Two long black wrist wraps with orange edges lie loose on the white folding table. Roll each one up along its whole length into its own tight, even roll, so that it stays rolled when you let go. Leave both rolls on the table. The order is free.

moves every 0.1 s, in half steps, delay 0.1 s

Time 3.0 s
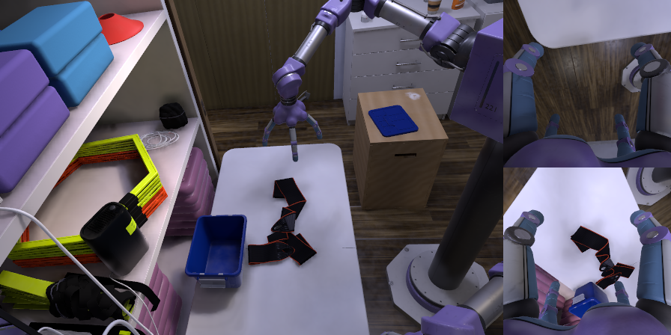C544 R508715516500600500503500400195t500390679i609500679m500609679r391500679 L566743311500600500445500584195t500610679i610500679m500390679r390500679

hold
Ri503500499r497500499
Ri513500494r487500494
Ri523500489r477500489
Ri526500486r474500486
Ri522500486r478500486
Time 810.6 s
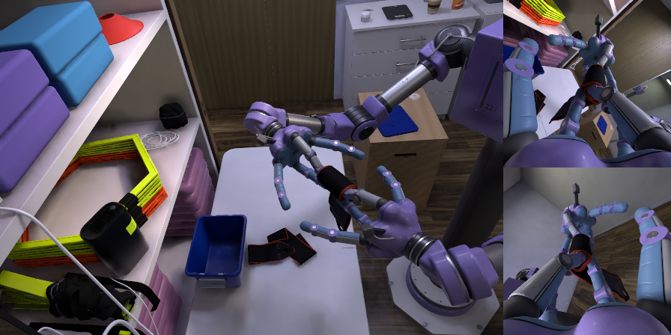C544 R522649397554513417499599515001t500490682i616500677m502510684r385500677 L532649381446514583487401508001t500510682i620500676m505489684r381500675

Li508500495r492500496
Lr495500497
Rt500513493
Rt500507495i509500495m498488494r491500495 Li502500499r498500498
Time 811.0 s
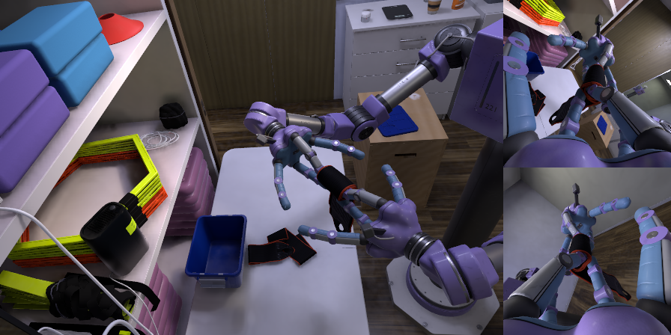C544 R522649397554513417499599515001t500490682i616500677m502510684r385500677 L532649381446514583487401508001t500510682i629500670m504489684r371500671

Rt500496497i517500490m498503498r483500491
Rt500489497i527500482m498509495r477500487
Rt500488499i522500485m498516498r480500487
Rt500490499i514500489m499517498r486500489
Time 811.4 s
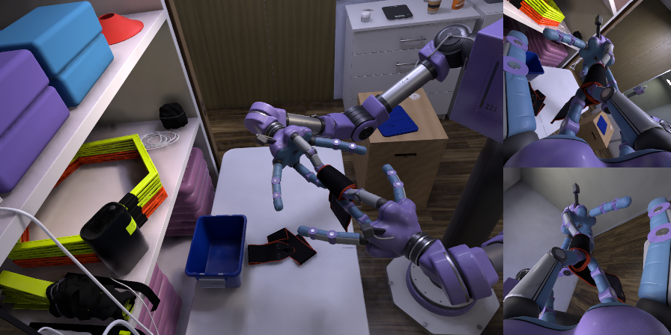C544 R522649397554513417499599515010t500483679i637500665m500513680r365500667 L532649381446514583487401508001t500510682i630500669m504489684r370500669

Rt500494500m500507499r492500493
Rt500496499m500500498
Rt500498500i505500496m500497499r495500496
Ri505500496
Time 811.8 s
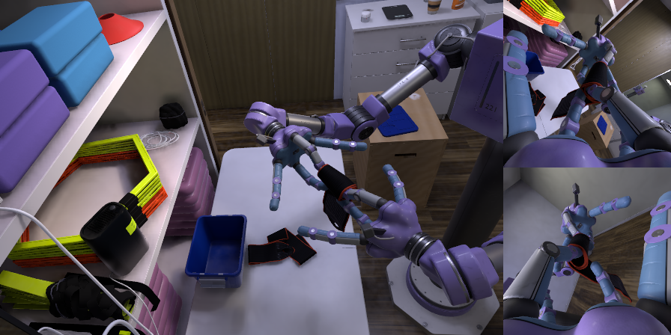C544 R522649397554514417499599515029t500475678i641500662m500524679r358500661 L532649381446514583487401508001t500510682i630500669m504489684r370500669

R500500498498500504500t500500501
R496500496487498519500t500501500r499500499
R494500494473494540500t500502500
R489496491461490559500
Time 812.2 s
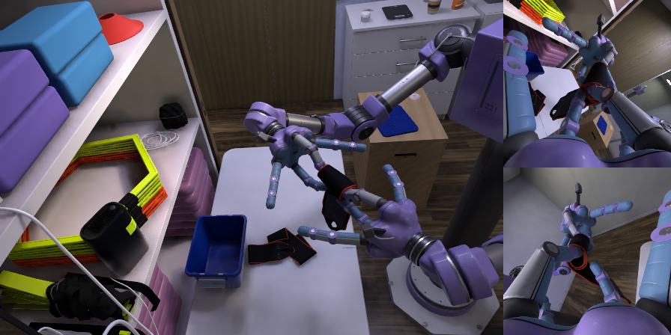C544 R521649396554514417489599509027t500476678i646500658m500522679r354500657 L532649381446514583487401508001t500510682i630500669m504489684r370500669

R487492489454488572500t500501501
R487488489452486582500t500501501
R487488489455484590500
R487484489455482592500
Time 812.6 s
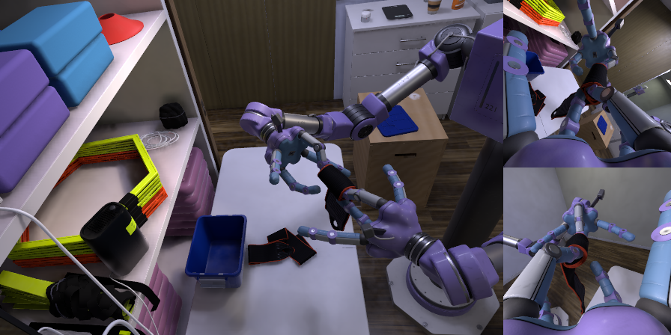C544 R519647394554516417440576475025t500478679i646500658m500522679r354500658 L532649381446514583487401508001t500510682i630500669m504489684r370500669

R491480491453480590500t500500501
R495478492451480586500
R500478494448480584500
R502482498446480582500
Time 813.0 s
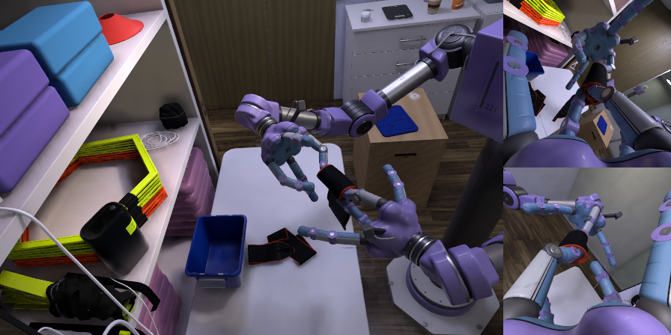C544 R517643393553522418415511448024t500478680i646500658m500522679r354500658 L532649381446514583487401508001t500510682i630500669m504489684r370500669

R506482500444480581500
R508484501444480577500t500500499
R510486505442482573500
R511488507441484571500
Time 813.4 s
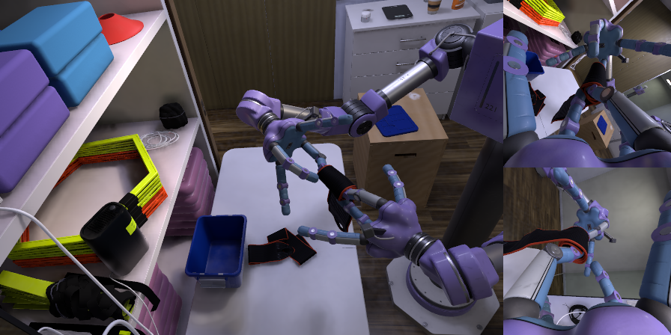C544 R518640392553519418438443447025t500478679i646500658m500522679r354500658 L532649381446514583487401508001t500510682i630500669m504489684r370500669

R513490509442484573500t500501499
R515492509442484577500
R517494511444486581500
R517500511444486583500
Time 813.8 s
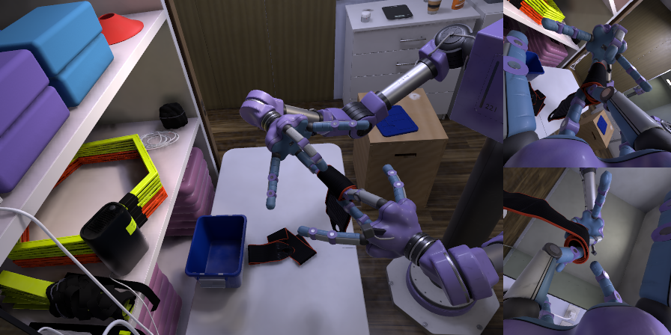C544 R521638394554513417487404476025t500478679i646500658m500522679r354500658 L532649381446514583487401508001t500510682i630500669m504489684r370500669

R517502511444486585500
R515506511446486584500
R515508513449486586500
R515510511451482592500t500501500
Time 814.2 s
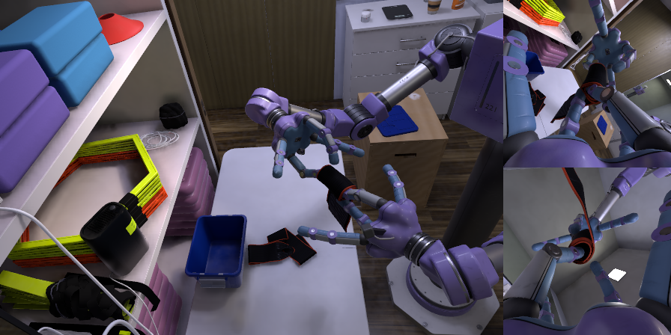C544 R525638397554514417548414516024t500478678i646500658m500522679r354500658 L532649381446514583487401508001t500510682i630500669m504489684r370500669

R513512507453480596500
R508514505455480592500
R504516506452480582500
R500518506455480570500
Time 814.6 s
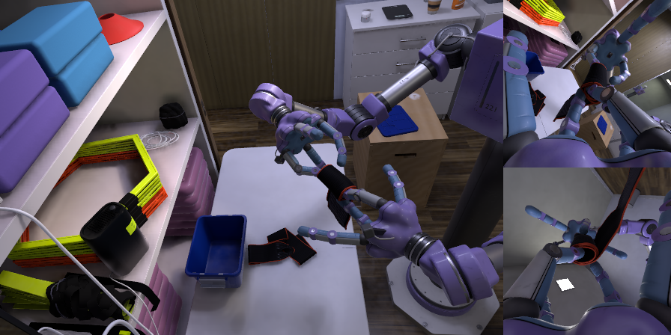C544 R527641398553522418583465544024t500479679i646500658m500522679r354500658 L532649381446514583487401508001t500510682i630500669m504489684r370500669

R498516502462484557500
R498508500475490538500t500504500m500496500
R500504500489496517500
Rt500504500m500495500
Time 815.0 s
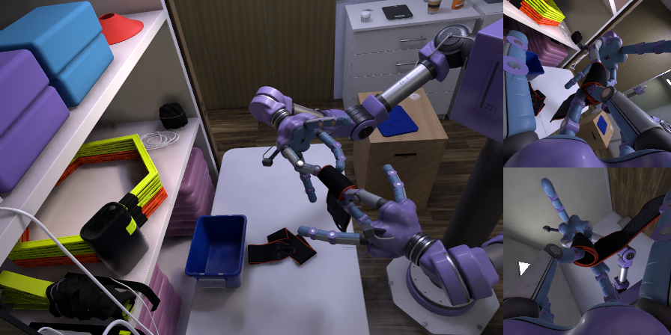C544 R527644399553522418581516557020t500481678i646500658m500521679r354500658 L532649381446514583487401508001t500510682i630500669m504489684r370500669

Rt500504500m500495500
Rt500504500m500495500
Rt500504500m500495500
Rt500504500m500495500
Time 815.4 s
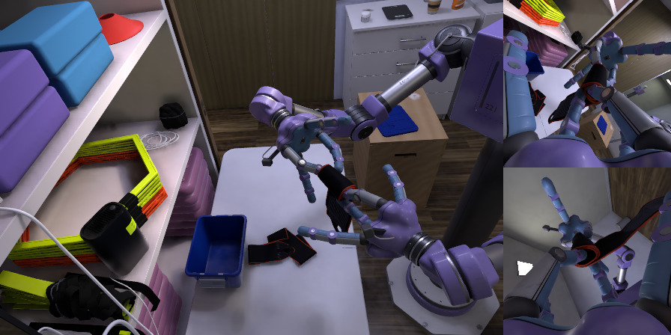C544 R527644399553522418581516557010t500486679i646500658m500516679r354500658 L532649381446514583487401508001t500510682i630500669m504489684r370500669

Rt500504501m500494500
Rt500505500m500494499
Rt500506500m500493499
Rt500508499m500491500
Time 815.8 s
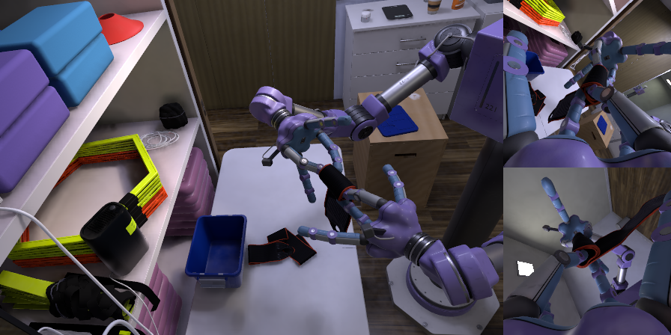C544 R527644399553522418581516557005t500489680i646500658m500513681r354500658 L532649381446514583487401508001t500510682i630500669m504489684r370500669

Rt500506497i499500500m499491496r501500501
R500500500t500511494i497500503m499483491r504500504
Rt500514492i492500506m499479490r507500506
Rr508500507
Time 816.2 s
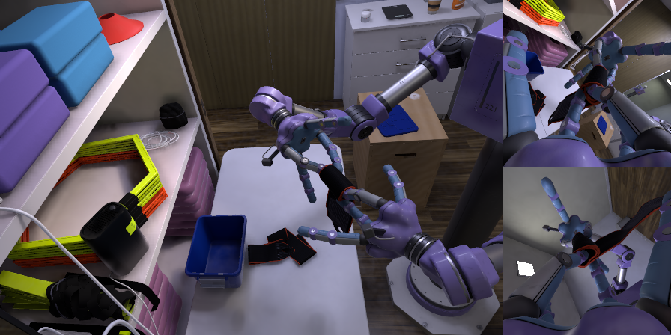C544 R527644399553522418581516557003t500490681i645500659m501513683r356500659 L532649381446514583487401508001t500510682i630500669m504489684r370500669

R498502500i490500508r510500508
Ri494500505r508500506
R498502500i497500502
R498500500i498500501r504500503
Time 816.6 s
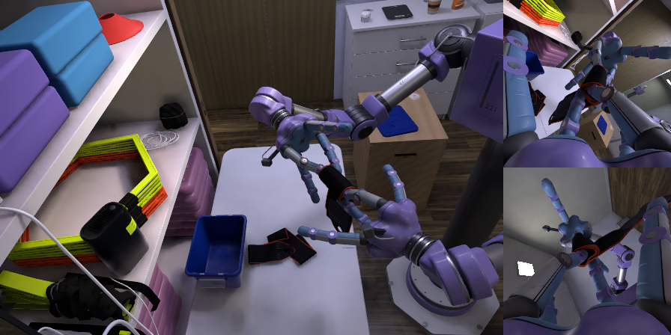C544 R526644399553522418581516557003t500488682i631500670m501511683r367500669 L532649381446514583487401508001t500510682i630500669m504489684r370500669

R496500500
R496500500i496500502r502500501
R496500498i495500503
Ri494500503
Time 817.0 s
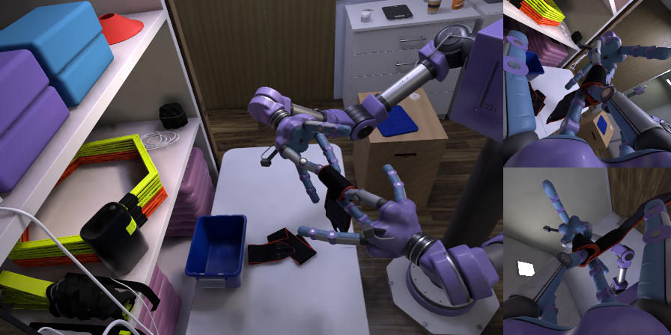C544 R526644399553522418581516557003t500488682i628500672m501511683r371500671 L532649381446514583487401508001t500510682i630500669m504489684r370500669

Ri495500503r503500502
Ri496500502r504500502
Ri496500502
hold
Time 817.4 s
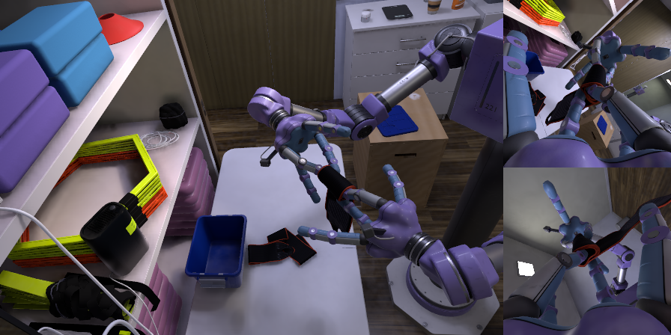C544 R525644399553522418581516557003t500488682i622500675m501511683r375500673 L532649381446514583487401508001t500510682i630500669m504489684r370500669

Ri497500501r504500502
Ri497500501r505500502
hold
Ri497500501r504500502
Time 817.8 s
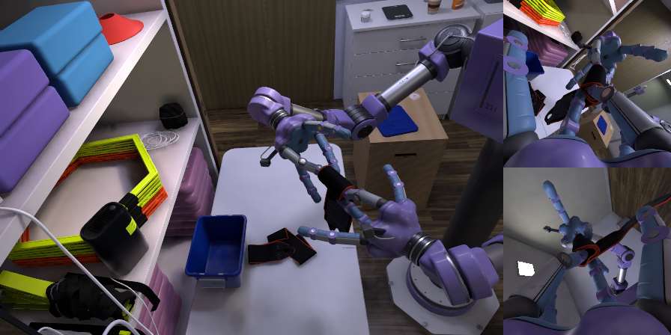C544 R525644399553522418581516557003t500488682i618500676m501511683r379500675 L532649381446514583487401508001t500510682i630500669m504489684r370500669

Rr504500502
Lt500493496i502500499m496511495r497500499
Lt500503498i508500494m496502497r492500495
Lt500509497i513500490m495495495r487500490
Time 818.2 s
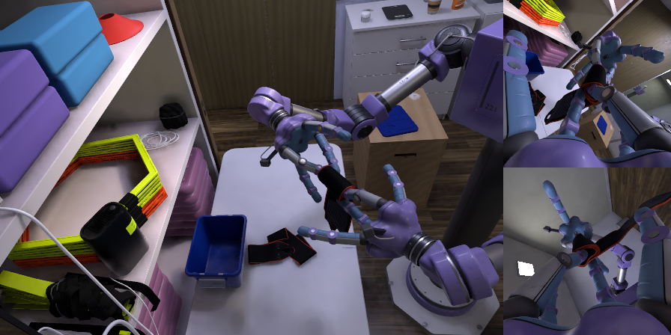C544 R525644399553522418581516557003t500488682i615500677m501511683r383500677 L532649381446514583487401508001t500510682i632500669m505489684r368500668

Lt500512499i513500490m496493494r488500490
Lt500512499i509500493m497484497
Lt500508498m499488499
Lm499494501
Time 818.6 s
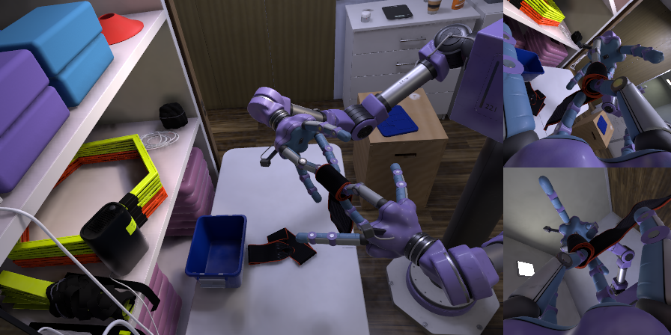C544 R525644399553522418581516557003t500488682i615500677m501511683r384500677 L532649381446514583487401508023t500523680i646500658m500480678r355500658

Lm500500501
Lt500497500i499500501m500503499r500500501
Lt500493499i496500503m500508496r503500503
L498500498493502511500t500492498i491500507m500509495r508500506
